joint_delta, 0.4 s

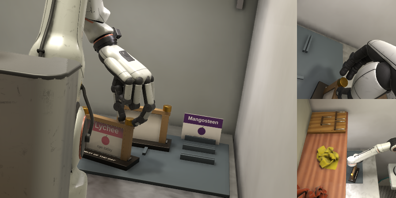R joints -8 21 99 -64 100 100, 561 -63 151, -2 -3 -100, -36 -93 4, 29, tips 22 41 177, 34 91 178, 9 91 178, -14 58 92, -31 55 85. Torso joints 555. Base. Camera -702 -247 563, 96 11 -27, 14 -98 12

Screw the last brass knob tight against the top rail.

R502332722480120372499t500499499i500500500r500500501l500500500 B500500500
